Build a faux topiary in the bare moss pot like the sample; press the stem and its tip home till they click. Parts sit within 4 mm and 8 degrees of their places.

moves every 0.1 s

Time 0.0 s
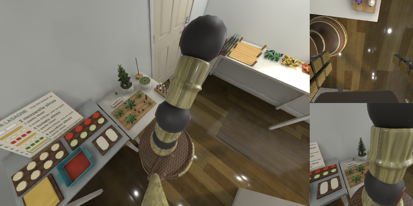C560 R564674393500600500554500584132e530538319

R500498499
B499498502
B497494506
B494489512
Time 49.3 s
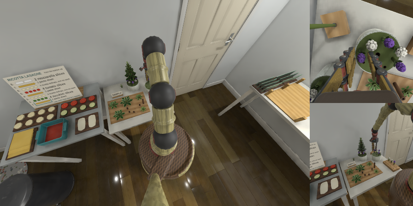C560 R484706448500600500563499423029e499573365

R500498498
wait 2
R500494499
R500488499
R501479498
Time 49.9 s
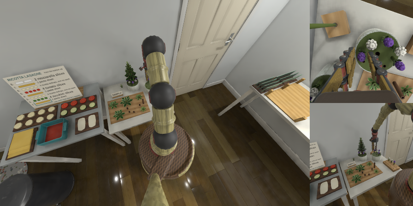C560 R484704448500600500563500423029e499572364

R502473496501499500508
R506469492501498501500
R512471487500496500500
R521479479499492500500
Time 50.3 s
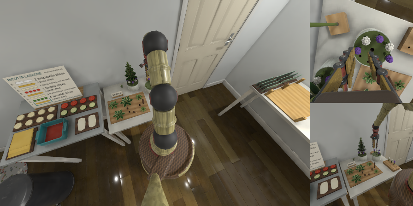C560 R487692445500600501566501425032e501564358

R528489472499489500500
R534499466500486500500
R537505462500484500500
R537511461500484500500
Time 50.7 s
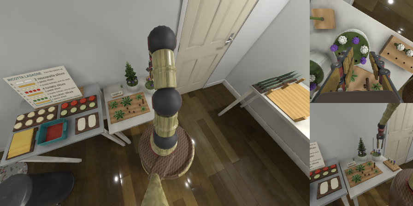C560 R501692431499600501580501440037e508556349

R536514462500485499500
R535518464499487499500
R533520465499489499500
R529523469499493499500
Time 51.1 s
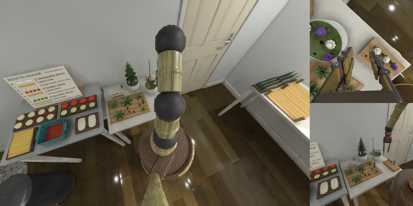C560 R516700416499600500590501457037e515554344

R524523475500496499500
R516522483
R509518490
R503511495
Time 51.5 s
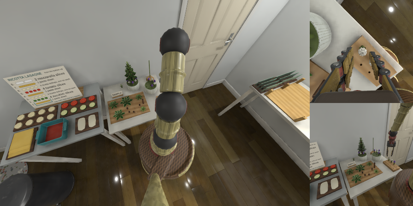C560 R523710409500600500592500460037e518557346

R501505497500500500500
hold
R501499498
hold
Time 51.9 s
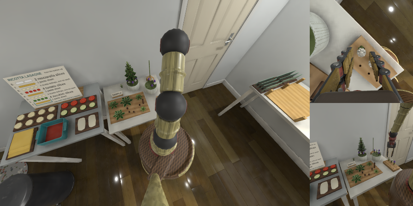C560 R523711408500600500592500460037e518557347

hold
R500503499
R500508499
R500514499
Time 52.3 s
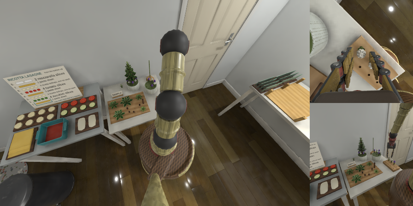C560 R523714409500600500592500460037e519559348

R501517499500500500495
R501514499
R500506499
R500501498
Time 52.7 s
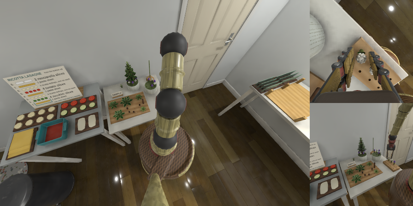C560 R523720408500600500592500460032e519563351

R500499498
hold
R500498499500500500487
hold
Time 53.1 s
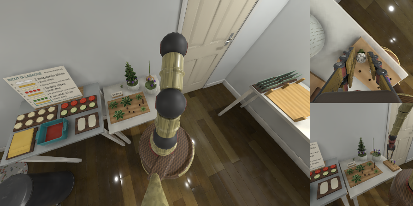C560 R523720408500600500592500460026e519563351

hold
hold
R501499499500500500495
hold
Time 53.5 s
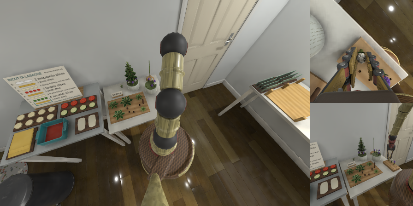C560 R523720408500600500592500460020e519563352

R500498499
R500498499501500500496
R500498499501500500490
R500498498500500500510
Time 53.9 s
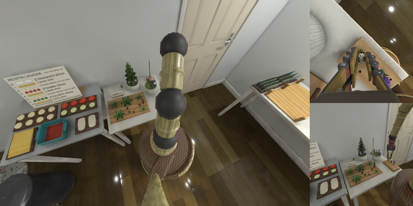C560 R523720409500600500592500460017e519563351

hold
hold
hold
hold
hold
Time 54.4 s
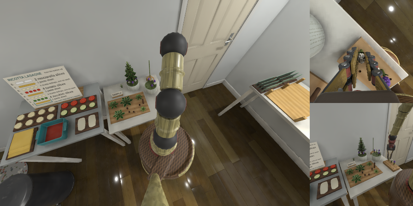C560 R523720408500600500592500460016e519563351

hold
hold
R501499499500500500495
hold
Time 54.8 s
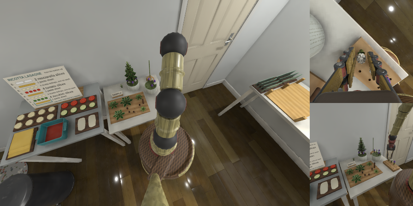C560 R523720408500600500592500460029e519563352

hold
hold
R500493498
R500488498
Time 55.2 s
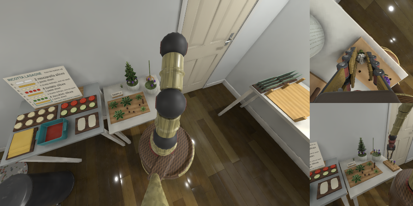C560 R523719408500600500592500460020e519562351

R500479499
R499470500
R496459503500499500500
R491454505500498500500
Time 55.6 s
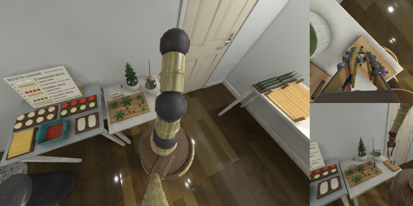C560 R523707409500600500592500461020e518555344

R483453511500496500500
R475455516500495500500
R468462522500493500500
R463470526499492500500
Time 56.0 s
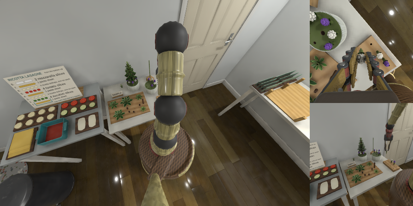C560 R512689416501600501595500468020e513549339

R459478529499492501500
R457483531500493501500
R457489530500494501500
R457494529501495501500
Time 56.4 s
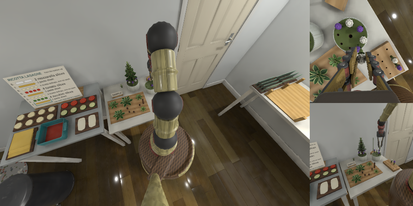C560 R494682429500600499598499478020e505552345

R460503527501497501500
R466511523
R476521516501499500500
R486527510
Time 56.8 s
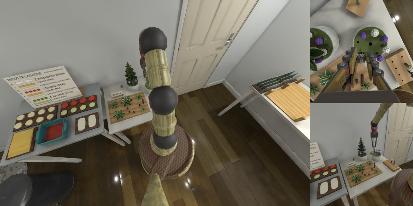C560 R480687440501600500598499481020e498560354

R494528503501500501500
R499523500
R501514498
R501507498
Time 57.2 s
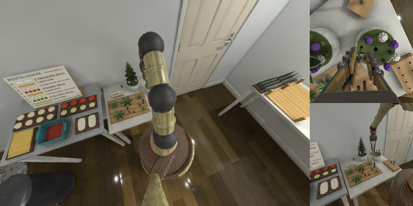C560 R478697441500600500598500481020e497565358

hold
hold
hold
R501501499
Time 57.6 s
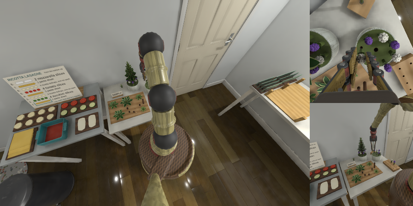C560 R478698441500600500598500481020e497566358

R501505499
R501508498
R501508498
R501510499
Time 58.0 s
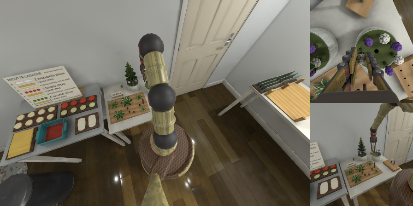C560 R478702441500600500598500481020e496568360

R500512499
R500509499
R500504499
R500500499
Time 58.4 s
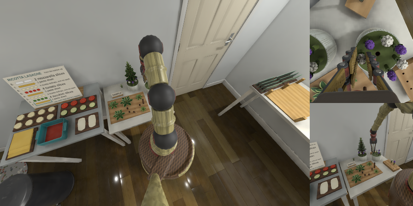C560 R478706441500600500598500481020e496570361

hold
hold
R500499498500500500513
hold
hold
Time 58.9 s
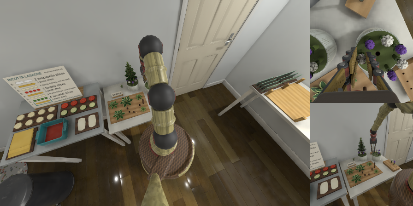C560 R478706441500600500598500481020e496570362

hold
hold
hold
hold
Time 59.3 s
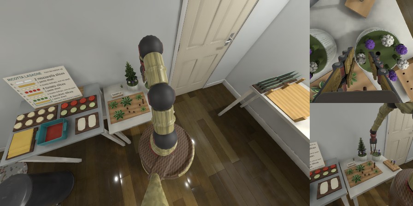C560 R478707441500600500598500481033e496570362

hold
hold
hold
R501493499
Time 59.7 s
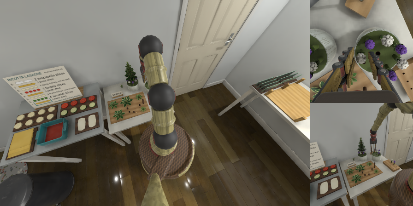C560 R478707441500600500598500481033e496570362

R501488499
R501478498
R502472495500500500504
R508469490
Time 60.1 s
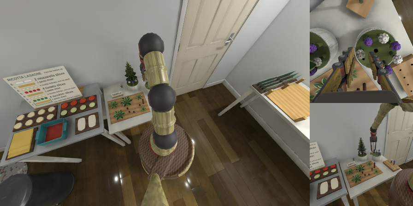C560 R479699440500600500598500481033e497566358

R516472483
R526479473
R533487466500499500500
R537496461
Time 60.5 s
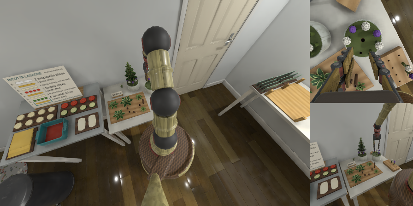C560 R489690430500600501598501482037e503556348

R539502459499499500500
R539506459499499499500
R538508460499498499500
R538511460
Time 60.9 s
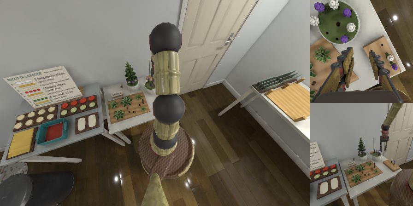C560 R505693414500600500599501484037e510550339

R538512460
R538514460
R537516461500499499500
R533519465
